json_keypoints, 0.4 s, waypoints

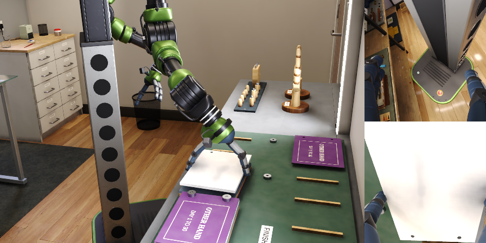R 168 -663 58, 7 -5 -100, -83 55 -9, 126, tips 0 -70 145, 12 93 135, -12 93 135. L 78 133 17, -36 -61 -70, -58 74 -35, 126, tips 0 75 145, 12 -74 147, -12 -74 147. Base. Camera -147 -1640 612, 20 91 -37, 97 -23 -4
{"right": {"points": [159.8, -656.9, 177.7, 229.3, -702.9, 64.6, 107.6, -623.1, 51.8], "thumb": [0.0, -70.4, 144.8], "index": [11.5, 92.6, 134.9], "middle": [-11.5, 92.7, 134.9]}, "left": {"points": [121.8, 206.8, 101.3, 36.3, 187.0, -8.5, 120.6, 79.2, 42.5], "thumb": [0.0, 75.2, 145.4], "index": [11.5, -74.1, 146.5], "middle": [-11.5, -74.1, 146.5]}, "base": [0.0, 0.0, 0.000]}

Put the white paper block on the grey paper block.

{"right": {"points": [159.3, -657.6, 161.7, 229.2, -703.0, 48.6, 107.7, -623.0, 35.7], "thumb": [0.0, -56.2, 148.3], "index": [11.5, 84.5, 140.4], "middle": [-11.5, 84.7, 140.3]}, "left": {"points": [121.6, 206.4, 101.2, 36.0, 186.4, -8.4, 120.4, 78.7, 42.7]}, "base": [0.8, 0.3, -0.001]}
